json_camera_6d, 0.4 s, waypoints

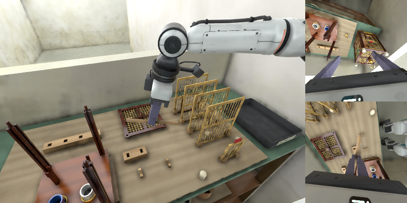R -1 60 477, -18 75 64, -8 63 -77, 11. L -461 128 94, -36 48 80, -70 43 -57, 128. Base. Head -25 37. Camera 588, 0 -80 -60
{"right": {"position": [-0.001, 0.060, 0.477], "rotation": [0.981, 0.189, 0.049, -0.084, 0.633, -0.770], "gripper": 0.011}, "left": {"position": [-0.461, 0.128, 0.094], "rotation": [0.614, 0.768, -0.184, -0.704, 0.427, -0.567], "gripper": 0.128}, "base": [0.000, 0.000, 0.000], "head": [-0.434, 0.647]}

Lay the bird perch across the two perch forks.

{"right": {"position": [-0.151, 0.102, 0.448], "rotation": [0.976, 0.062, 0.210, 0.123, 0.639, -0.760], "gripper": 0.000}, "left": {"position": [-0.461, 0.128, 0.093], "rotation": [0.614, 0.768, -0.185, -0.704, 0.427, -0.567], "gripper": 0.128}, "base": [0.000, 0.000, 0.000], "head": [-0.434, 0.647]}
